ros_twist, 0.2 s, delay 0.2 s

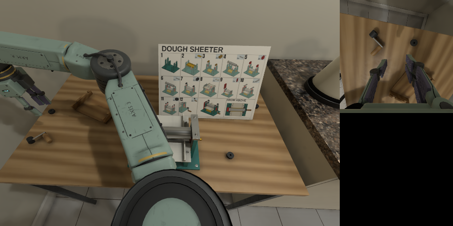R 582 512 913, 0 0 -100, 99 16 0, 46. Base. Head 2 52. Camera 231 2 1340, 62 2 -79, 3 -100 0

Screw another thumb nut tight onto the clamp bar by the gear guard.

twist: {linear: {x: 0.092, y: 0.082, z: -0.079}, angular: {x: -0.01, y: 0.01, z: 0.58}}
gripper: {position: 0.046}
cmd_vel: {linear: {x: 0.000, y: 0.000}, angular: {z: 0.00}}
head: {pan: 0.00, tilt: 0.00}
